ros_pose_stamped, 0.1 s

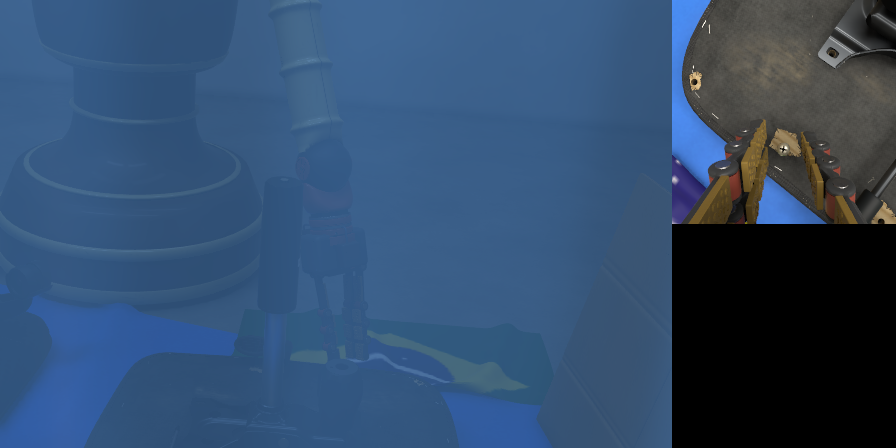R 717 -85 122, 31 -4 -95, -12 -99 0, 30. Camera 1585 -1000 803, -66 66 -36, 69 72 8
pose: {position: {x: 0.7169, y: -0.0854, z: 0.1220}, orientation: {x: 0.985, y: -0.062, z: 0.159, w: 0.011}}
gripper: {position: 0.0303}

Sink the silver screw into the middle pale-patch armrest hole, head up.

pose: {position: {x: 0.7162, y: -0.0855, z: 0.1666}, orientation: {x: 0.986, y: -0.062, z: 0.157, w: 0.011}}
